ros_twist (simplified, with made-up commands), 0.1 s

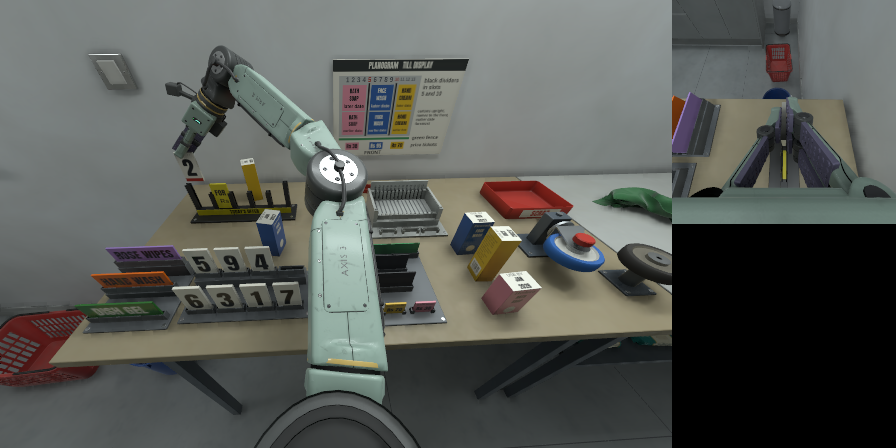R 808 407 216, -5 72 -70, 100 7 0, 5. Base. Camera 241 1 453, 76 1 -65, 1 -100 0

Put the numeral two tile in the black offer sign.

twist: {linear: {x: 0.004, y: -0.003, z: -0.026}, angular: {x: 0.00, y: 0.04, z: 0.00}}
gripper: {position: 0.000}
cmd_vel: {linear: {x: 0.000, y: 0.000}, angular: {z: 0.00}}
